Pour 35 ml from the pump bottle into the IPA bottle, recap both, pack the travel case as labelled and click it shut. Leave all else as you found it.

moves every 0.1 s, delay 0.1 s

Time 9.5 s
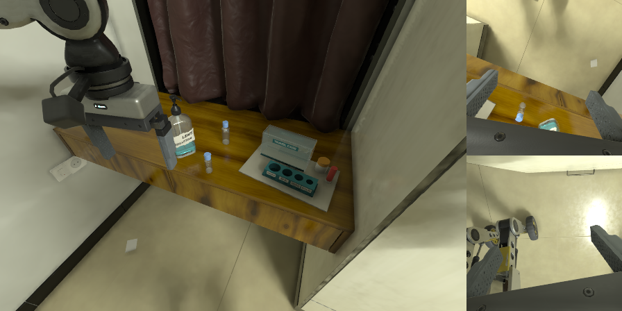C542 R597577265500600500598500478110e624522198 L458559313500600500403500522110e394491282 E512542

hold
E508502
E530507
E562514
E595522
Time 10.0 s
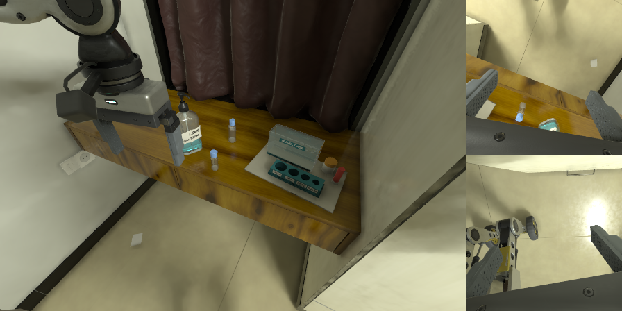C543 R598577262500600500597500474110e623521194 L461559314500600500403500526110e396491286 E516543

E622528
E641533
E648534
E643533
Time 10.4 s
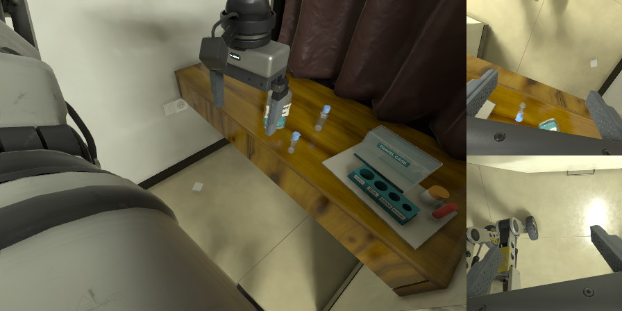C549 R607575215500600500576500435110e599519143 L507557322500600500424500566110e436489325 E546550

E625529
E598523
E563515
hold
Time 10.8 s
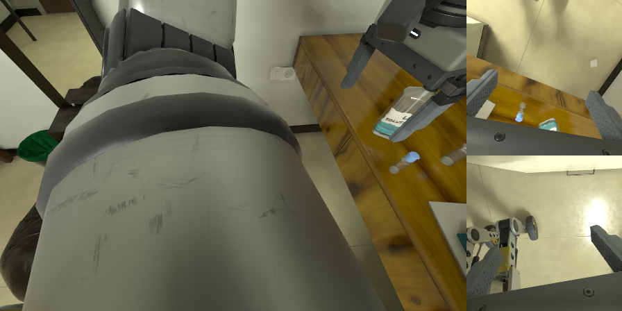C556 R579573165500600500529500404110e534518109 L552555309500600500471500596110e494487350 E576557

hold
hold
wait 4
E493499
E476497
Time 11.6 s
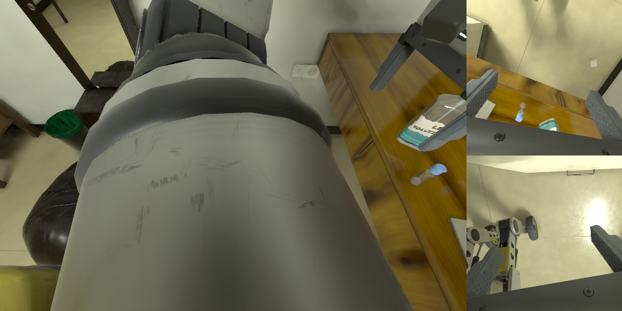C558 R571573156500600500516500401110e519517106 L563555302500600500484500599110e510487350 E580558

E452495
E425493
E400490
E376487
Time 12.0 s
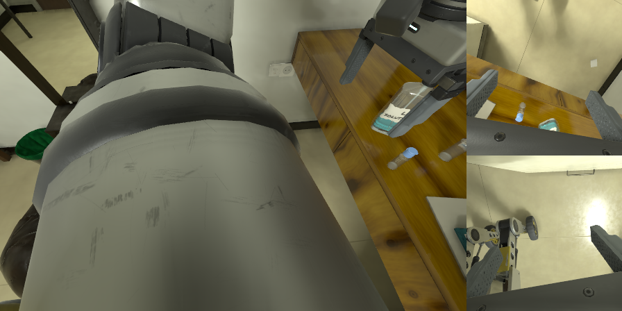C557 R582574165500600500530500405110e537519108 L553556309500600500470500595110e494488349 E570557

E356485
E341484
E330483
E325482
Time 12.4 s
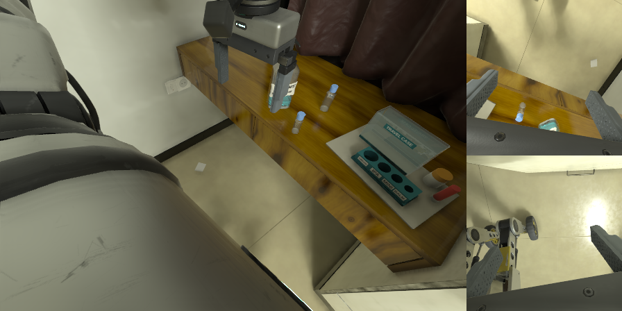C553 R605574216500600500574500433110e596519144 L507556325500600500426500567110e436488329 E537554

E325482
E330483
E341484
E356485
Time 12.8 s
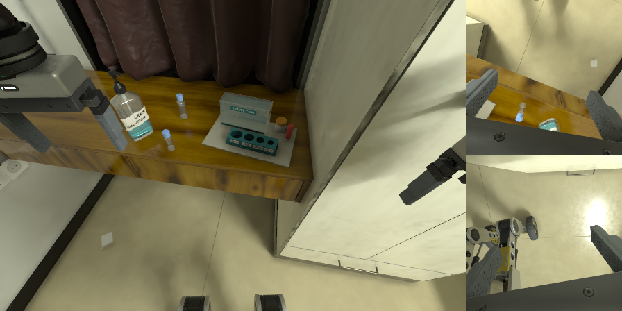C550 R586573290500600500600500502110e629518231 L440555302500600500400500498110e386487256 E494549

E377487
E400490
E427493
E456496
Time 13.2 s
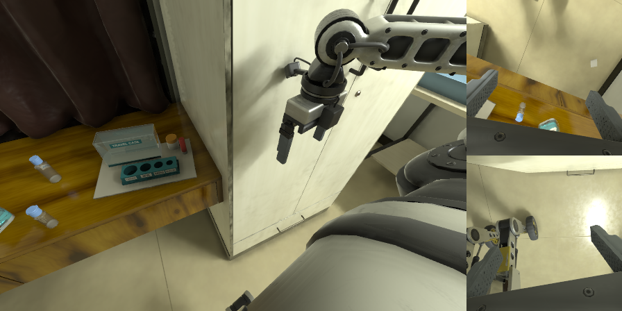C546 R537575329500600500581500559110e605520306 L410557256500600500419500441110e390489188 E461546

hold
hold
hold
hold
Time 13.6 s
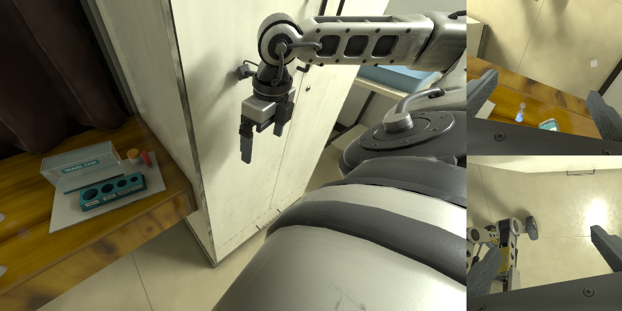C546 R516578332500600500568500574110e588523322 L406560235500600500432500426110e401492164 E452545

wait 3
R500496500e500496500 L500496500e500496500
R500489500e500489500 L500489500e500489500
R500481500e500482500 L500481500e500482500
R500476500e500479500 L500476500e501478500
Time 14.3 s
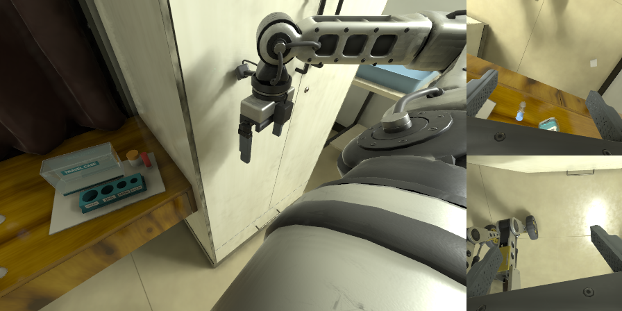C545 R521578336500600500568500574110e592523326 L411560239500600500432500426110e405492168 E452545

R500474500e500479500 L500474500e501477499
R500476500e500479500 L500476500e501478500
R500480500e500480500 L500480500e500480500
R500483500e500480500 L500482500e499481500
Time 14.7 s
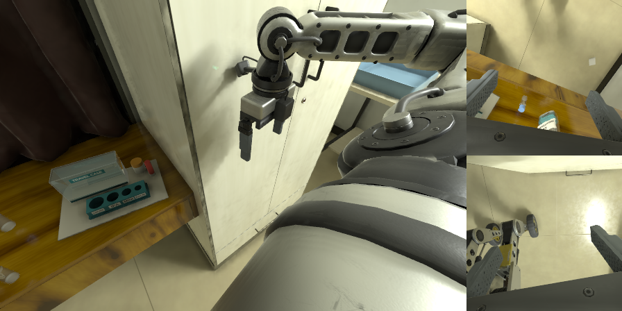C545 R517572333500600500567500575110e589519324 L409554235500600500433500425110e405488164 E452545

R500486500e500479500 L500486500e498481501
Re500487500
R500499500
hold
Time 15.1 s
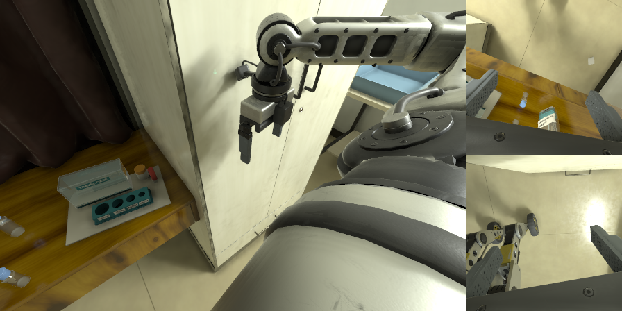C545 R518575334500600500567500574110e590520325 L409557236500600500433500426110e404489166 E452545

hold
hold
B499500500
B491500504
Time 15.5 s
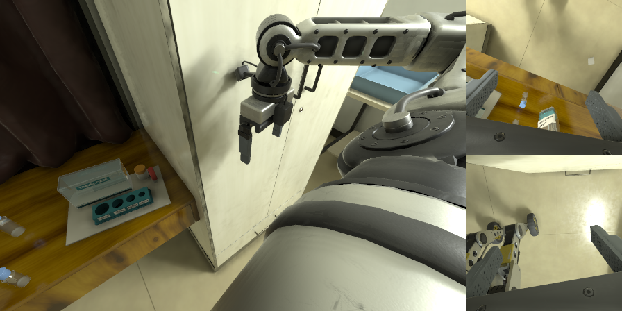C545 R518575334500600500567500574110e590520325 L409557236500600500433500426110e404489165 E452545

B477500510
B462499515
B450499519
B445499522
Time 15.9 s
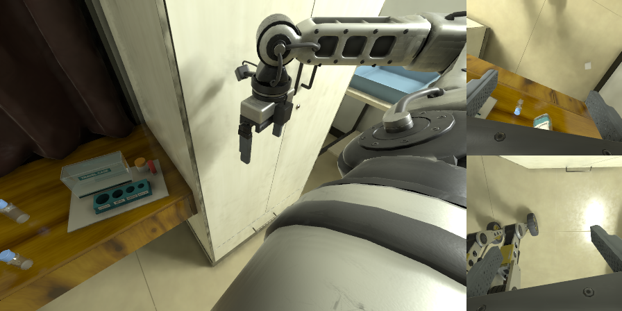C545 R519576331500600500567500575110e589520323 L410558232500600500433500425110e404490164 E452545

B446499522
B453499520
B464500515
B479500509
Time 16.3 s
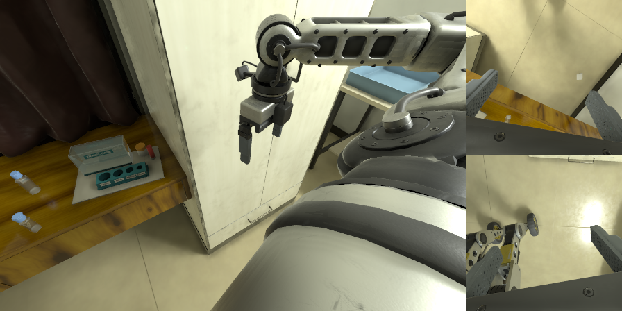C545 R518577332500600500566500575110e589522324 L410559233500600500434500425110e404491164 E452545

B493500504
B500500508
B499500518
B495500530
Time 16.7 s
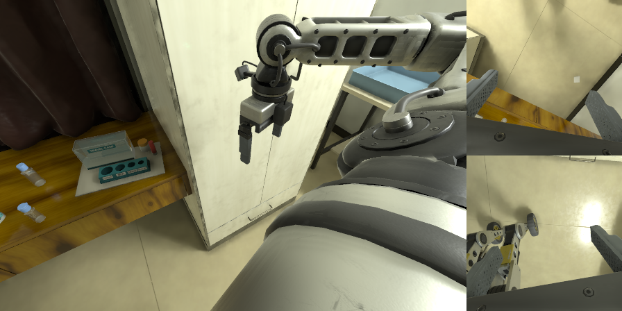C545 R514578335500600500567500574110e587522325 L405560237500600500433500426110e401492166 E452545

L501499498 B492499540
B490499548
R499500500 L500500500 B489499556
L500500499 B487500564
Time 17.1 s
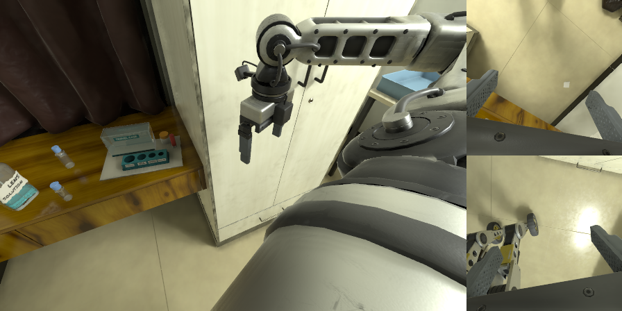C545 R514577333500600500566500575110e587522323 L406559233500600500434500425110e401491165 E452545

B486500570
B485499574
R500500500 B485499577
B485499580
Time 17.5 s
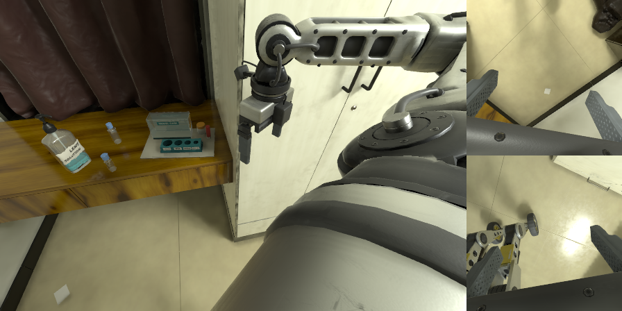C545 R514577328500600500566500575110e588523319 L406560229500600500434500425110e400492162 E452545

R499500500 B485499580
B485499579
B485499576
B486499572
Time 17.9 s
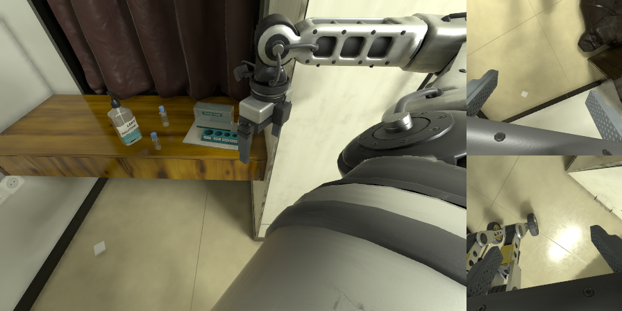C545 R515579331500600500565500576110e589525322 L408561231500600500434500424110e403494163 E452545

B487499567
B489499561
R501500500 B490499553
B491499545
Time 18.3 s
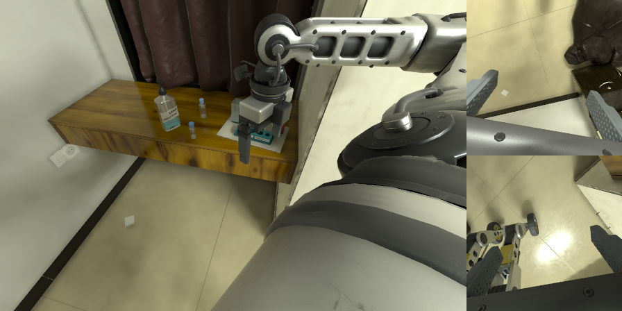C545 R513578334500600500565500576110e587524325 L407560233500600500435500424110e402492165 E452545

B493500536
B495500526
B498500515
R501500501 L500500502
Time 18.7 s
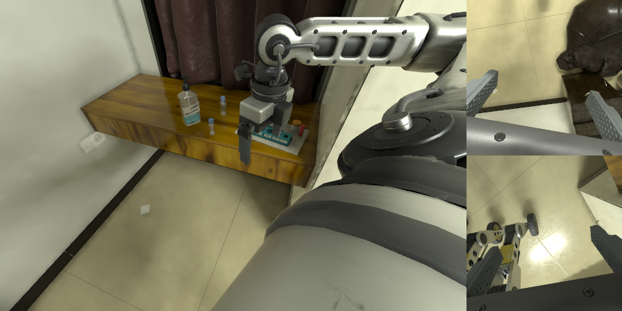C545 R518576334500600500567500574110e590522325 L409558236500600500433500426110e404491166 E452545

B505500498
B511500495
B519500494
B527500492
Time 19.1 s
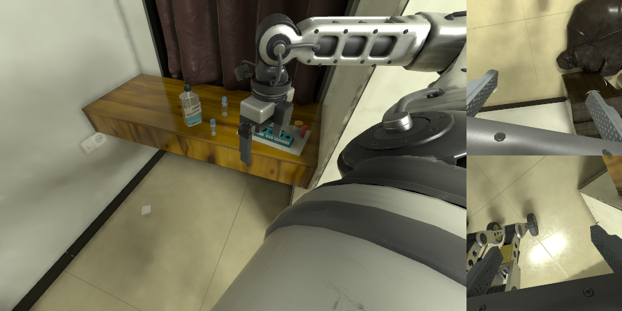C545 R513579333500600500567500574110e585524324 L404561236500600500433500426110e400493164 E452545

B534500489
B540500487
B545499485
B551499484
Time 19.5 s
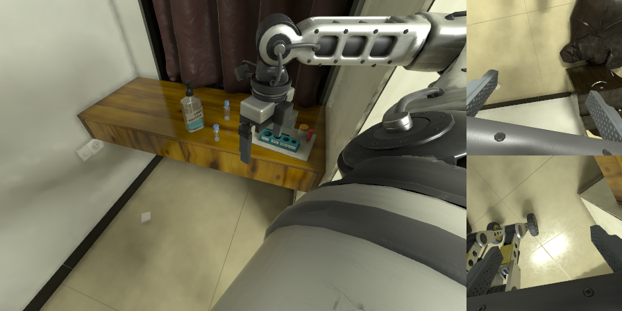C545 R518576332500600500567500574110e590520322 L409558234500600500433500426110e406490161 E452545

B556499482
B561499481
R500501500 B564499479
B567499478
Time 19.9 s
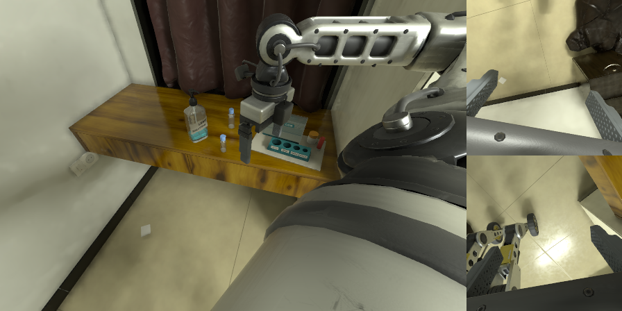C545 R511579337500600500568500573110e584524325 L400561241500600500432500427110e398493167 E452545

B570498477
B571498477
B572498477
B572499477
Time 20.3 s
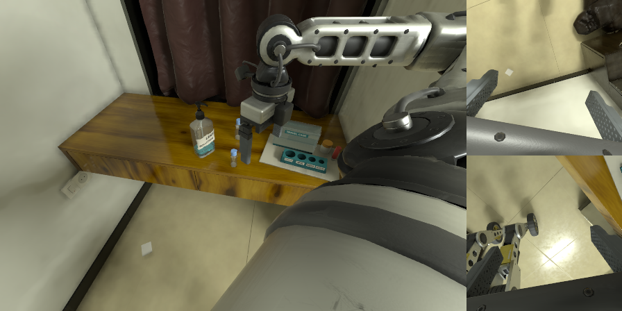C545 R514578337500600500567500574110e588522326 L405560240500600500433500426110e403491166 E452545

B572499477
B570499477
B567498478
B564498479
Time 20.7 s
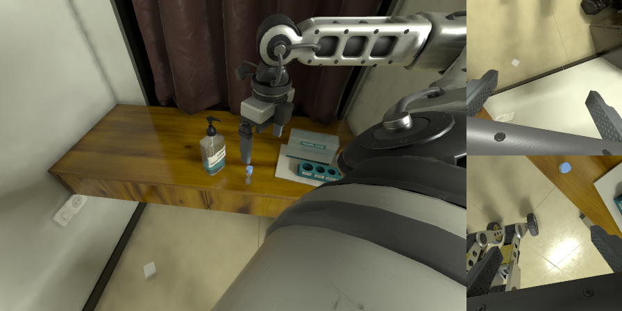C546 R514578335500600500568500574110e588522323 L404560239500600500432500427110e402492165 E452545

B561499480
B557499482
B552499483
B547499485
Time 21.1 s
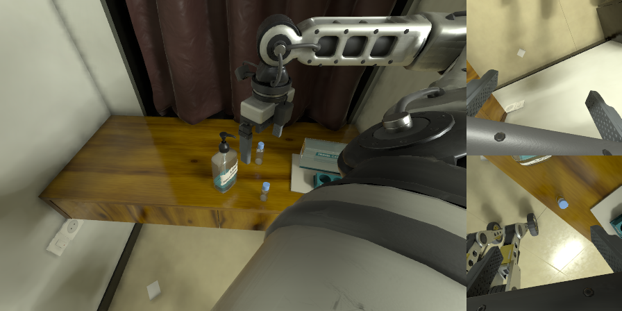C545 R515577334500600500568500574110e589522323 L405559238500600500432500427110e402491164 E452545

B541500487
B534500489
R500499499 B527500491
B521500493
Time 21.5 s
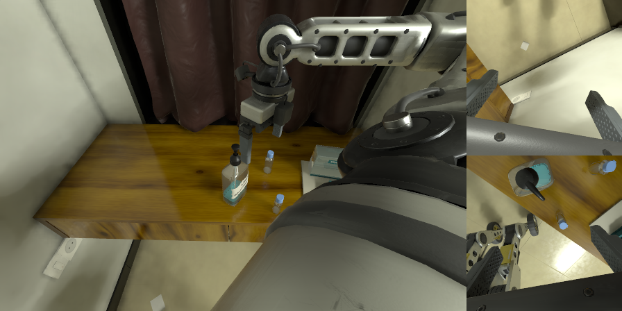C545 R521578334500600500567500575110e594523324 L412560236500600500433500426110e409492163 E452545

B514500496
hold
hold
hold
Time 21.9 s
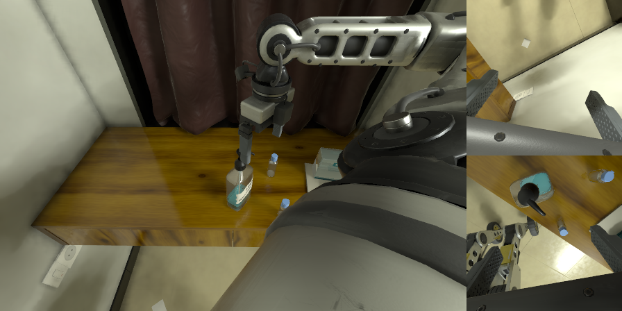C545 R517578335500600500567500574110e588523325 L407560238500600500432500426110e402492167 E452545

hold
hold
hold
L500500500501499500500
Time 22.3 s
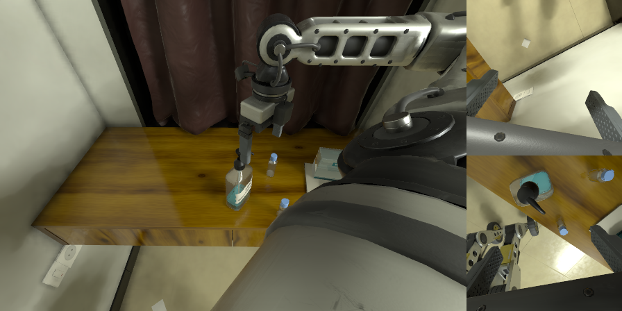C545 R522579335500600500567500574110e594524325 L413561237500600500433500426110e408493166 E452545

L499501500502498499500
L498503500503496498500e501502495
L497503500504494497500
L497504500505492496500e503504490
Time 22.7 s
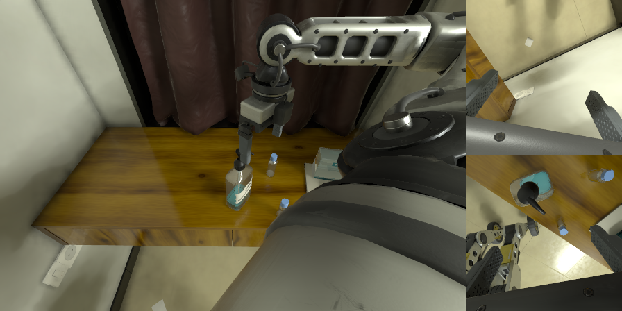C545 R522579335500600500567500574110e594524325 L412562237502600503436504423110e408494165 E452545

L495505501507490494500e503506487
L494506502508488493500e503507485
L494507502510487493500e504509483
L494507503511486492500e504512481
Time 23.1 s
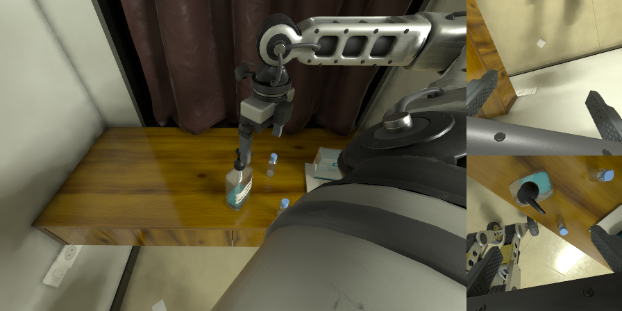C545 R522579335500600500567500574110e594524325 L410564238510598515450518415110e409496160 E452545

L493507504512484491500e504515480
L492508506513482490500e504517480
L492508507514482489500e504520480
L492508508515481487500e504522480
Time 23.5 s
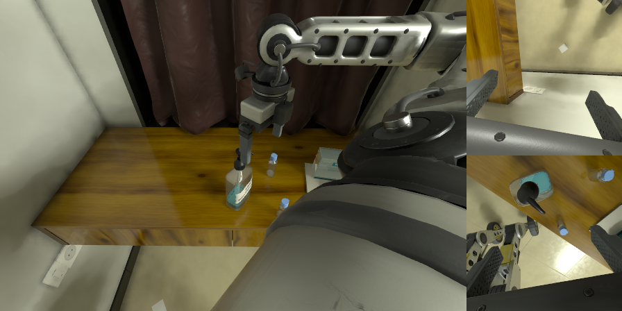C545 R522579335500600500567500574110e594524325 L407567240517592537476540411110e410502151 E452545

L492509510516480486500e504525481
L492510512517479486500e504527484
L492510514517479485500e503530486
L493510515516480483500e502533487
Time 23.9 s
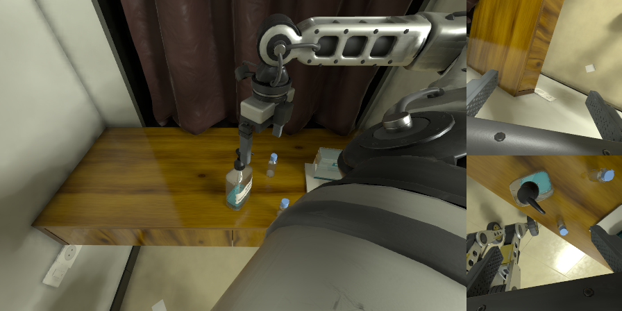C545 R522579335500600500567500574110e594524325 L403571245520575563513562422110e412513143 E452545

L493511517516480482500e501534491
L495512519516480482500e500535496
L497512520515481481500
L500513521514483480500
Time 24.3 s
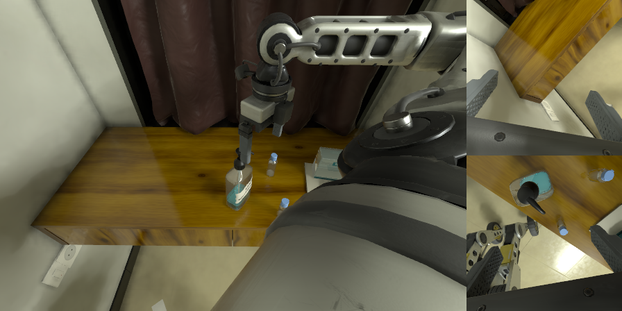C545 R522579335500600500567500574110e594524325 L401576253515552584551568448110e413528139 E452545

L503516523513483480500e497535506
L506517524511484480500e496533510
L509517526510486480500e494531514
L513520525508488480500
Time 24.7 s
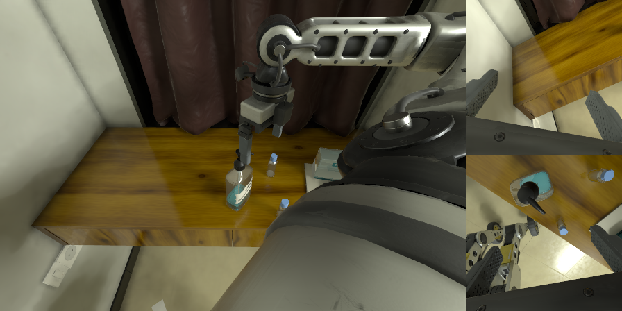C545 R522579335500600500567500574110e594524325 L403583263506532594580555476110e411544142 E452545

L516519525506489482500
L520519524504491482500
L523518523503493483500
L524519522501494485500e491518525
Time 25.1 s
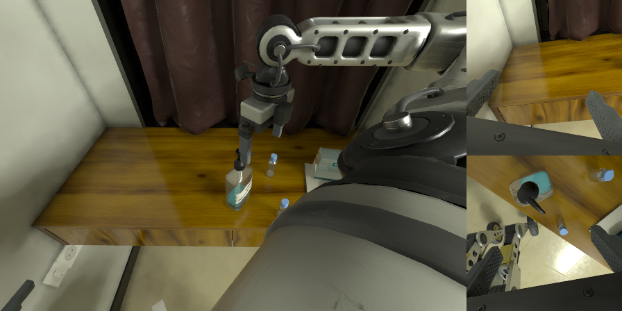C545 R522579335500600500567500574110e594524325 L410591274499523597595532493110e409556150 E452545

L526519520500494487500e490514527
L526518517499495489500e491511526
L527517514498497490500e493510525
L525517512497498492500e493508525
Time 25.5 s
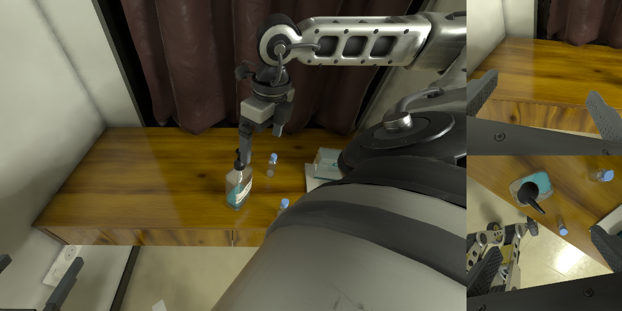C545 R522579335500600500567500574110e594524325 L421599282496524597599513501110e405563161 E452545

L524516510497498493500e494507524
L522515507497498494500e494504522
L519513505496499496500e495502520
L517512504496499497500e495501518
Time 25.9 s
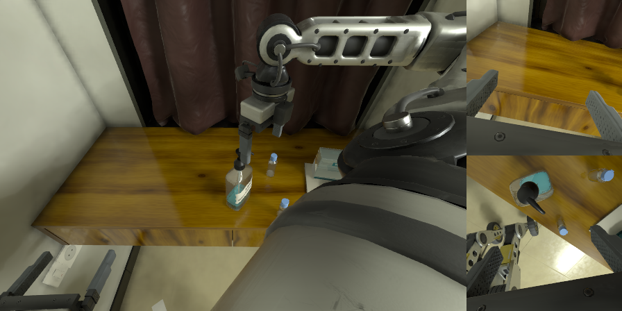C545 R522579335500600500567500574110e594524325 L432605286496528596600503504110e403566171 E452545

L514510502497499497500e497501516
L511509501498500498500e497500513
L509507500498500499500e498500511
L507505500498500500500e498500508
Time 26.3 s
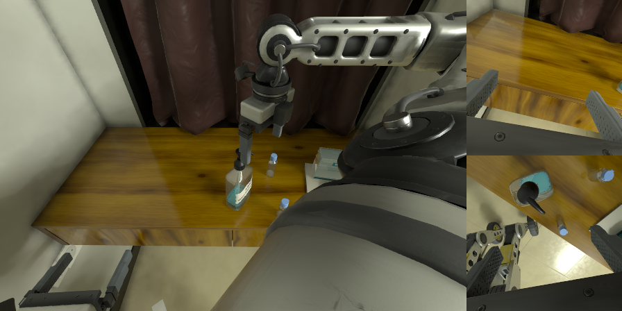C545 R522579335500600500567500574110e594524325 L437610287496533594600500504110e401567178 E452545

L505503500e499500506
L502502500499500500500
hold
hold
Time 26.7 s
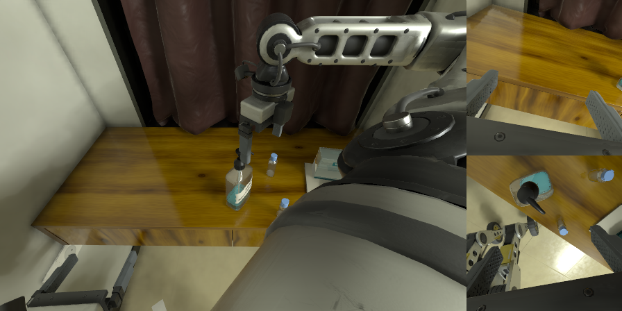C545 R522579335500600500567500574110e594524325 L439611287496534594600500505110e401567181 E452545

R501501502500506500460 L503502504501501500460
R503503505500514500460 L507505509501501500460
R505505509500526500460 L513510516502503500467
R507507512500536500472 L518515523503504500500
